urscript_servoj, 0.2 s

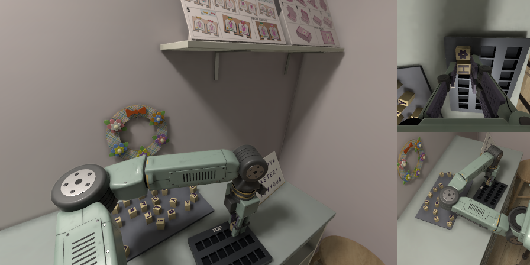R joints -7 103 81 119 78 93 -16, 483 -336 48, 7 -1 -100, -99 12 -7, 23. Torso joints 619. Base. Camera 235 -48 532, 78 -48 -41, -52 -85 0
servoj([-0.1244, 1.7965, 1.4063, 2.0838, 1.3650, 1.6218, -0.2849])
rq_move(205)
set_torso([0.619])
set_base([0.000, 0.000, 0.0000])

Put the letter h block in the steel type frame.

servoj([-0.1289, 1.7657, 1.4134, 2.0453, 1.3328, 1.6232, -0.2429])
rq_move(255)
set_base([0.000, 0.000, 0.0001])
